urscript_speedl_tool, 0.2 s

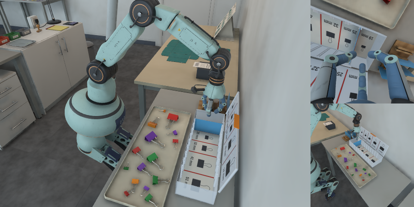R 251 602 774, -1 100 0, 48 1 88, 33, tips 0 -25 146, 21 12 147, -21 13 146. Base. Camera 714, 0 59 81, 100 0 0

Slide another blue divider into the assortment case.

speedl(in_tool([0.020, 0.093, 0.001, 0.01, 0.00, 0.73]), a=5)
rq_move(196)
set_thumb([0.000, 0.000, 0.000])
set_index([0.000, 0.000, 0.000])
set_middle([0.000, 0.000, 0.000])
set_base([0.000, 0.000, 0.00])
